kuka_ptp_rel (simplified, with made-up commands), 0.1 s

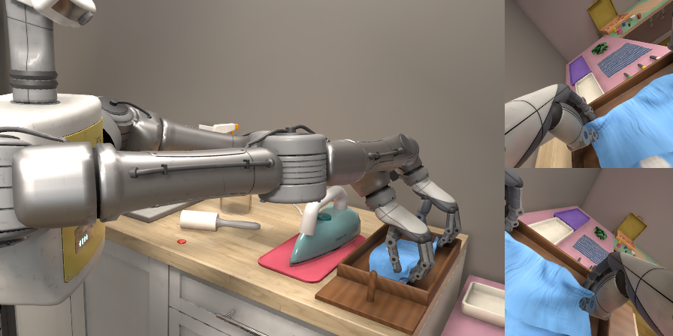R joints 97 -2 -82 30 -119 85 -88, 738 143 45, 2 -1 -100, 79 -61 2, 18, tips 16 34 134, 24 66 135, 7 70 136, -11 71 133. L joints 69 36 -37 44 74 -64 -23, 875 310 45, 1 -1 -100, -83 55 -2, 18, tips 16 -35 134, 26 -68 136, 6 -70 135, -11 -69 132. Torso joints 712. Base. Camera 347 -696 471, 6 97 -25, 100 -5 5

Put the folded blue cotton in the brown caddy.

R: PTP_REL {A1 0.21, A2 0.25, A3 0.05, A4 0.43, A5 0.13, A6 0.27, A7 0.10}
R: GRIP(39.2)
R: SET_index({index_x 0.1, index_y 1.1, index_z -0.3})
R: SET_middle({middle_x 0.3, middle_y 1.4, middle_z -0.2})
L: PTP_REL {A1 0.11, A2 0.11, A3 0.05, A4 0.13, A5 0.00, A6 -0.21, A7 0.11}
L: GRIP(39.5)
L: SET_thumb({thumb_x 0.2, thumb_y -0.9, thumb_z 0.3})
L: SET_middle({middle_x 0.0, middle_y -1.2, middle_z 0.0})
